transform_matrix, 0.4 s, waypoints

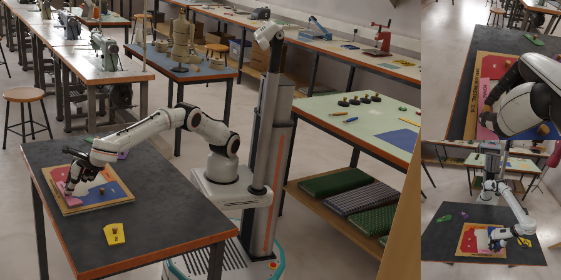R 756 258 854, 43 -7 -90, -6 -100 5, 3, tips 22 49 177, 23 83 179, 9 62 97, -14 58 86, -30 57 78. Base. Camera 754 1750 1711, -31 -86 -40, -95 30 8
matrix: 0.903 -0.063 0.426 0.756 -0.036 -0.997 -0.070 0.258 0.429 0.047 -0.902 0.854; gripper: 0.003; thumb: 0.022 0.049 0.177; index: 0.023 0.083 0.179; middle: 0.009 0.062 0.097; ring: -0.014 0.058 0.086; little: -0.030 0.057 0.078
base: 0.000 0.000 0.000

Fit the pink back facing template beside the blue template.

matrix: 0.885 -0.102 0.454 0.754 -0.065 -0.993 -0.096 0.256 0.460 0.055 -0.886 0.845; gripper: 0.000; thumb: 0.022 0.053 0.176; index: 0.023 0.077 0.177
